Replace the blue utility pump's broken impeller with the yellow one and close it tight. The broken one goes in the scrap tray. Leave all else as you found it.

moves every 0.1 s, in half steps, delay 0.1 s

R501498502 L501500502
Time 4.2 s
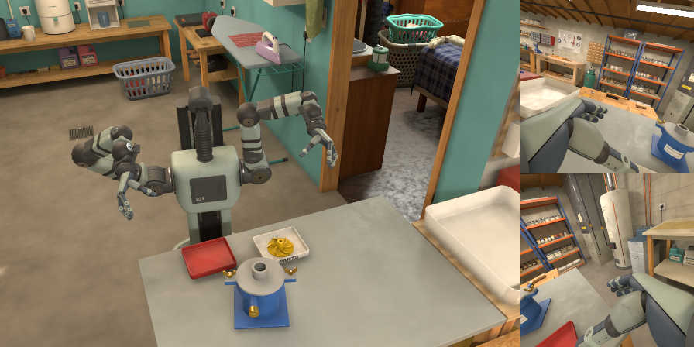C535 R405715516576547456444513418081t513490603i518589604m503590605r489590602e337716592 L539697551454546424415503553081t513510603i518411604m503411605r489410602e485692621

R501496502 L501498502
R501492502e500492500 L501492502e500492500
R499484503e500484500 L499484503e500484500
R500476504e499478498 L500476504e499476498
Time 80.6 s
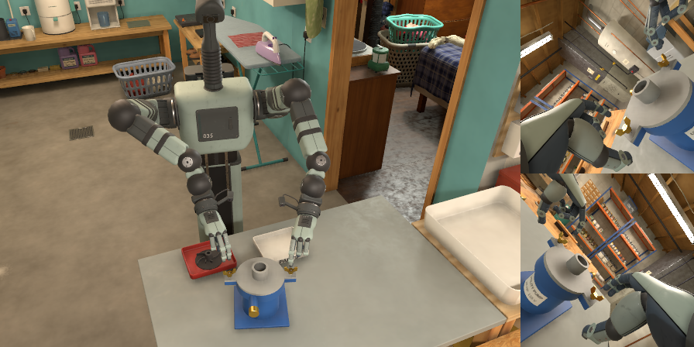C535 R468720469513593465533463413060t512503605i520576605m505575605r492534555e400647533 L519720464491593464523537590034t512497604i520425605m504477569r492466555e521642557

Rm500481495 Lm500497494
Rm501481493 Lm500497495
Rm501482492 Lm500497495
Rm500483490 Lm500496495
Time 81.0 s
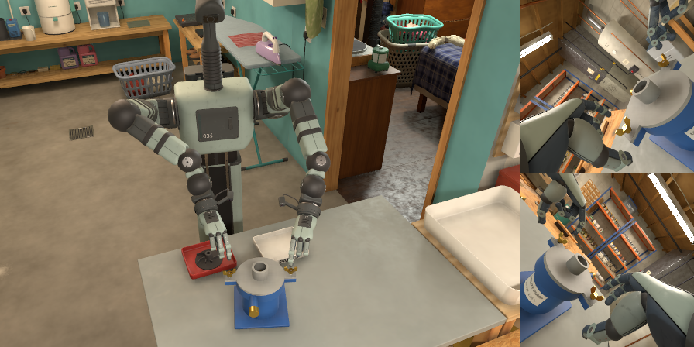C535 R468720469513593465533463413049t512503605i520576605m504553602r492534555e400647533 L519720464491593464523537590035t512497604i520425605m504473562r492466555e521642557

Rm500485488 Lm500496496
Rm500486487 Lm500496496
Rm500488486 Lm500496497
Rm501490485
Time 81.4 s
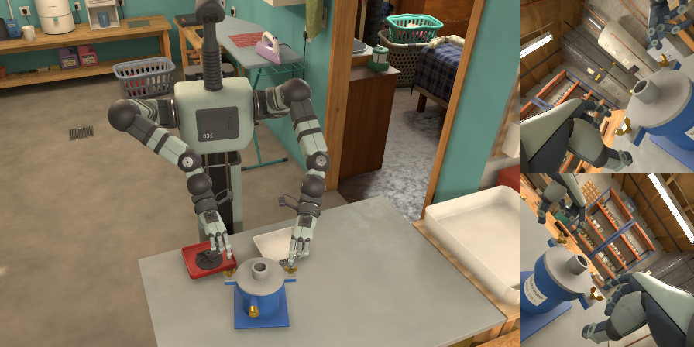C535 R468720469513593465533463413039t512503605i520576605m504533589r492534555e400647533 L519720464491593464523537590038t512497604i520425605m504469556r492466555e521642557

Rm500493487
Rm500497490
R499502503m500500493 L499502503
R497520502m500502494 L500518500
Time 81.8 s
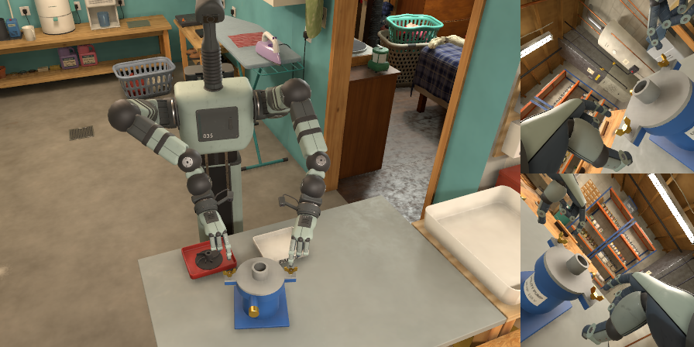C535 R468720469513593465533463413034t512503605i520576605m504523572r492534555e400647533 L519720464491593464523537590039t512497604i520425605m504466554r492466555e521642557

R496538500m500502494 L502536499
R497542499m500502495 L502540499
R500536500m500503495e504528488 L498534501
R511518503m500503495e511522491 L488518507498500501500
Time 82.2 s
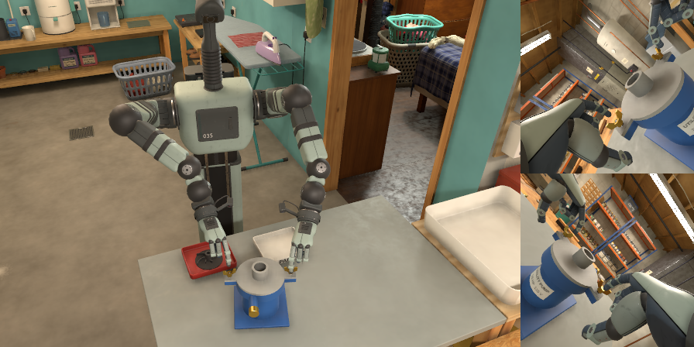C535 R467726469513593465533463413035t512503605i520576605m505525565r492534555e401650531 L519727463491593464524537590039t512497604i520425605m504466554r492466555e522646555

R522504501m500503495 L478504514
R522498494m500503495 L479498523
R518498484m500504496 L486496527
R511498477m500504496 L496498531
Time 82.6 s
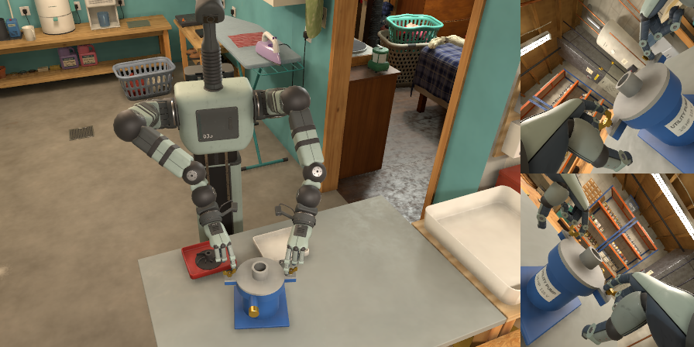C535 R471729468513593465533463413037t512503605i520576605m505529558r492534555e404653530 L516730466490593463523538590040t512497604i520424605m504466554r492466555e521646555

R502498473m500504497 L506500532
R489498474i500503500 L517500525
R479498480 L527500517
R470498490 L529500506
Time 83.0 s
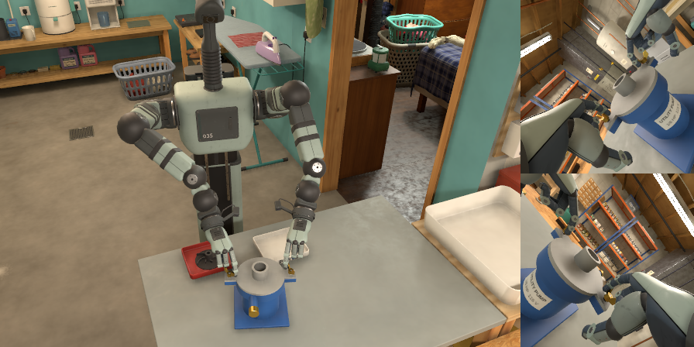C535 R472729462513593465533463413038t512503605i521573605m504534554r492534555e406655529 L517729471490593464523538590041t512497604i521421605m504466554r492466555e521643556

R464498499 L530500496
R467500511 L524498485
R473500521 L519498477
R485500528 L507498472i498500500
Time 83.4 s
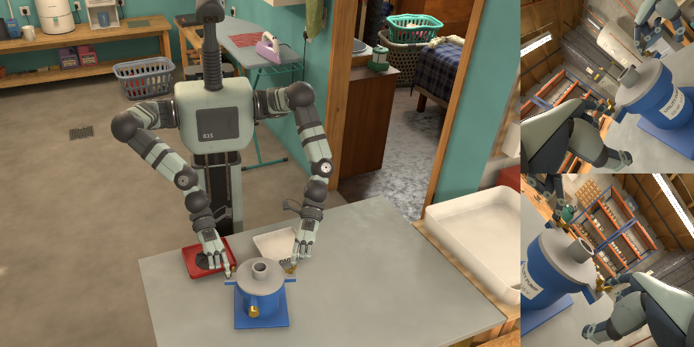C535 R466729462514593465533463413040t512503605i522578605m504534554r492534555e401654530 L522730470490593464524538590039t512497604i522425605m504466554r492466555e525645556

R494500532 L494498471
R507500531 L481498477
R518500526i500496501 L473498483
R526500519 L467498497
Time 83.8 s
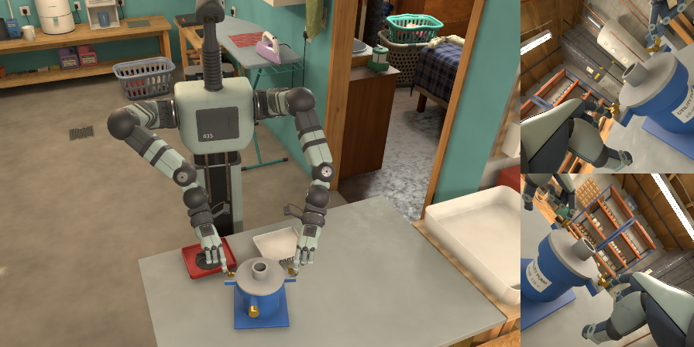C535 R465729467513593465532463413041t512503605i519579604m504534554r492534555e399652530 L522730465490593464523538590037t512497604i520428605m504466554r492466555e524648554

R530500510 L465496508
R531500497 L471496518
R527498486 L479498527
R515498479e515518493 L492500533
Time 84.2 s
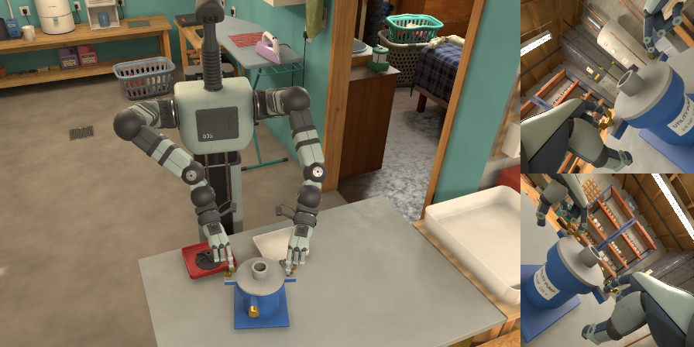C535 R470729468513593465532463413038t512503605i518573605m504534554r492534555e404653530 L516730465491593463523538590040t512497604i519424605m504466554r492466555e521646554

R503498475e503518493 L502500534
R489498474 L514500527
R479498478 L523500519
R471500487 L529500508
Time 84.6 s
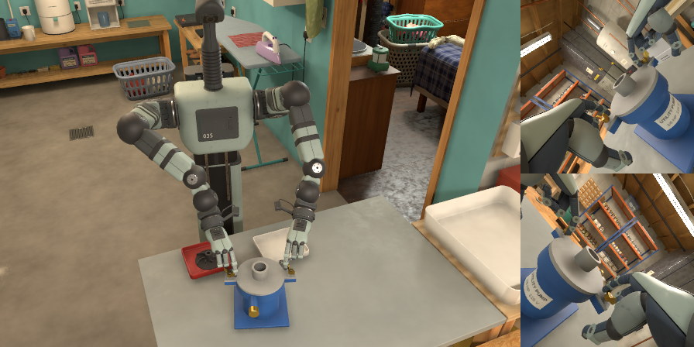C535 R472729463513593465533463413037t512503605i520572606m504534554r492534555e405655529 L517730471491593464523538590041t512497604i521421605m504466554r492466555e521643556

R466500498 L529500498
R469498510 L526500489
R472500520 L520500479
R482500528 L509498473
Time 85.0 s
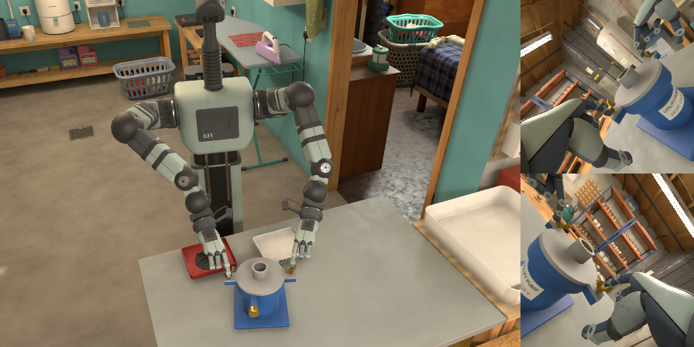C535 R467729462514593465533463413040t512503605i521578605m504534554r492534555e401654529 L522730471490593464524538590039t512497604i522425605m504466554r492466555e525645556

R491500531 L497498472
R503502531 L482496478
R515500528 L472496485
R525500522 L468498494
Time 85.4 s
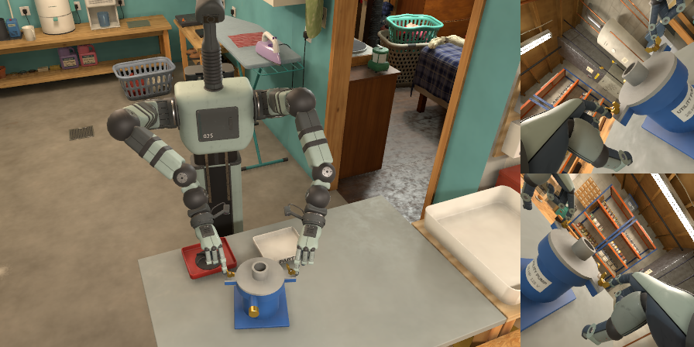C535 R465729467513593465532463413042t512503605i519580605m504534554r492534555e399653530 L522730465490593464523537590037t512497604i520428605m504466554r492466555e525648554

R531500512 L465498505
R532500499 L471498518
R526500489 L477498528
R516500481 L489500532
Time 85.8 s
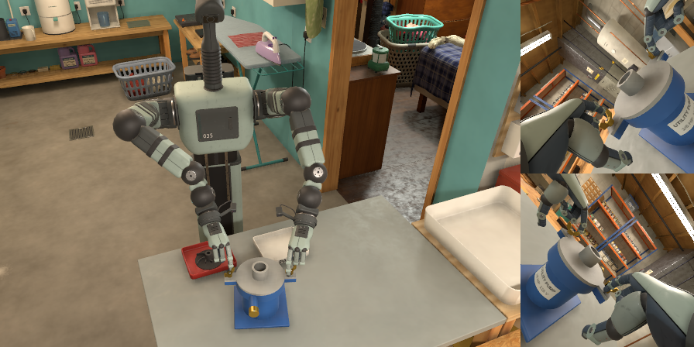C535 R470729468513593465532463413038t512503605i518574605m504534554r492534555e404653530 L516730465491593463523538590040t512497604i519424605m504466554r492466555e521647554

R505498474 L499500533
R492498472 L512500528
R481498477 L523500521
R471498487 L528500511
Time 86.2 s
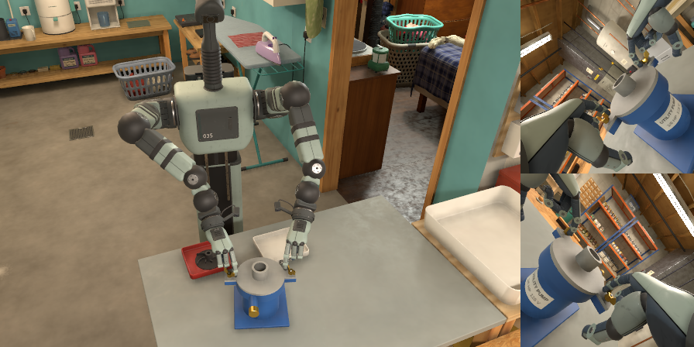C535 R472730463514593465533463413037t512503605i520572606m504534554r492534555e406655529 L516730471490593463523538590041t512497604i521421605m504466554r492466555e521643556

R467498497 L529500501
R468498508 L524500490
R473498517 L520500483
R482500513 L513500487
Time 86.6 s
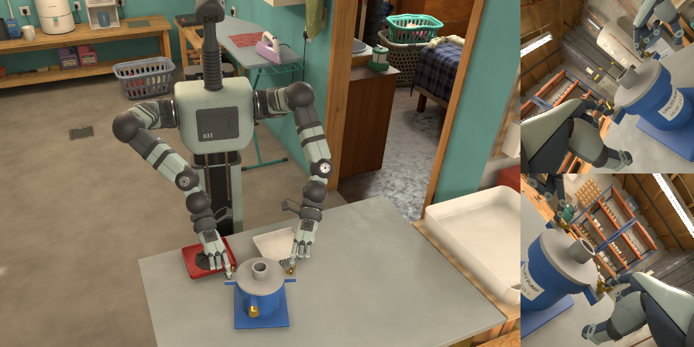C535 R467729462514593465533463413040t512503605i521578605m504534554r492534555e402654529 L521730471490593464524538589039t512497604i522424605m504466554r492466555e525645556

hold
hold
hold
hold
hold
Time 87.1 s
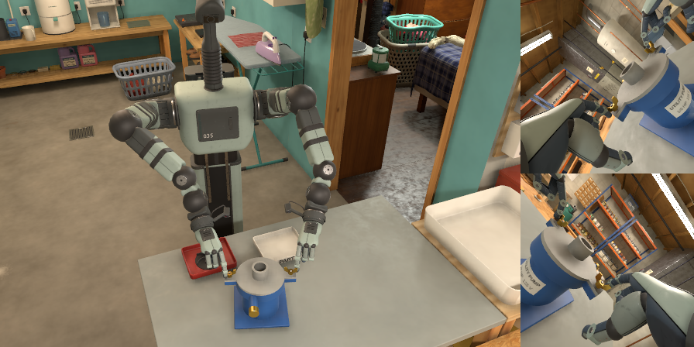C535 R465729463514593465533463413041t512503605i521579605m504534554r492534555e400653530 L523730469490593464523538590038t512497604i520426605m504466554r492466555e525646556

L497496502
L496496500
hold
hold
hold
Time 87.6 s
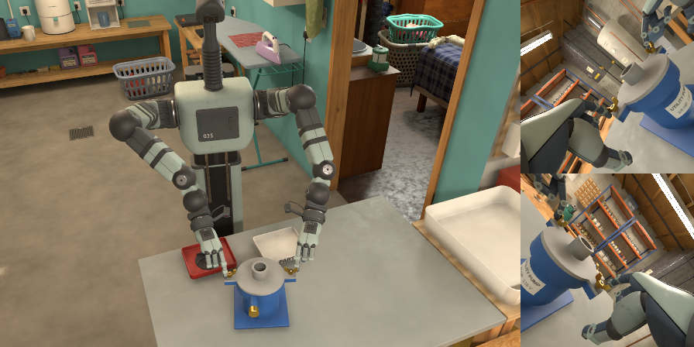C535 R465729463513593465533463413041t512503605i520579605m504534554r492534555e400653530 L523730468490593464523538590038t512497604i520427605m504466554r492466555e525646556

R494500518e492506498 L495498491
R494500529 L492498479
R503502531 L484498477
R513502529 L477498481
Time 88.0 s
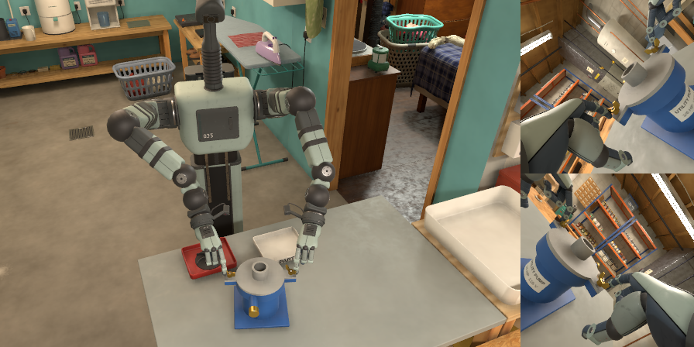C535 R465729466513593465532463413041t512503605i520579605m504534554r492534555e399653530 L522730466490593464523538590037t512497604i520429605m504466554r492466555e525647555

R524502523 L471498492
R531500512 L467500504
R532500502 L471500518
R528500492 L479502527
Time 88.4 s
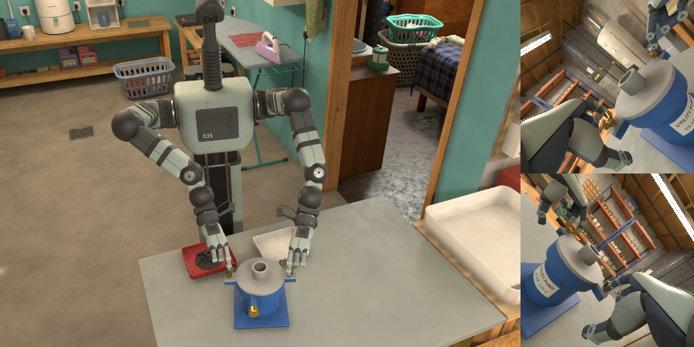C535 R469730468513593465532463413039t512503605i518574605m504534554r492534555e402653530 L516730464490593463523538590039t512497604i519425605m504466554r492466555e522648554

R519498481 L489500532
R508498474 L499500533
R493498474 L513500529
R481500477 L524500523
